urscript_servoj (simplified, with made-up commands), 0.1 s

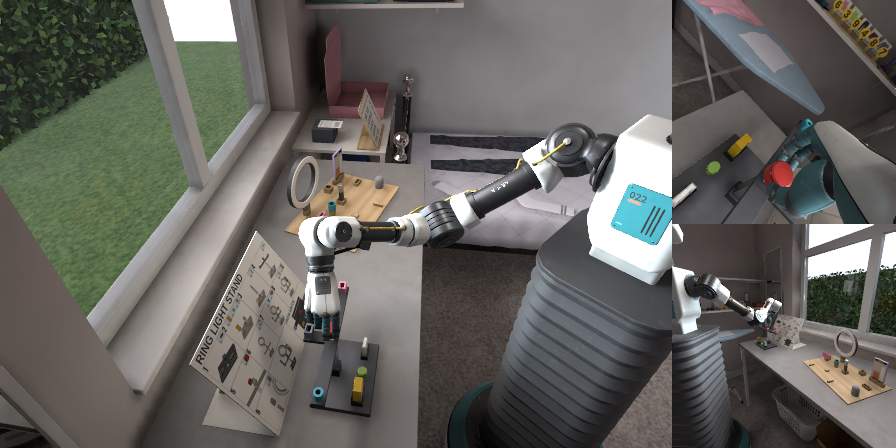R joints 41 31 70 60 -93 -57, 560 -379 200, 3 3 -100, 59 81 4, 25, tips 18 29 125, 21 70 127, 2 68 127, -10 40 66, -21 39 59. Torso joints 451. Base. Camera 926 125 1002, -48 -61 -63, -76 64 -4
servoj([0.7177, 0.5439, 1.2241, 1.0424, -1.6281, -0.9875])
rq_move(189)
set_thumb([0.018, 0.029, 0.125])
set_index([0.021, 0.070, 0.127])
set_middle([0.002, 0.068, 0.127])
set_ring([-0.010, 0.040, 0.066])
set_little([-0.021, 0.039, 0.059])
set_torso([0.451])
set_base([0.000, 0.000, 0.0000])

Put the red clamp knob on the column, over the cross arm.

servoj([0.7157, 0.5404, 1.2121, 1.0390, -1.6197, -0.9983])
rq_move(228)
set_thumb([0.019, 0.055, 0.115])
set_index([0.021, 0.058, 0.124])
set_middle([0.003, 0.056, 0.123])
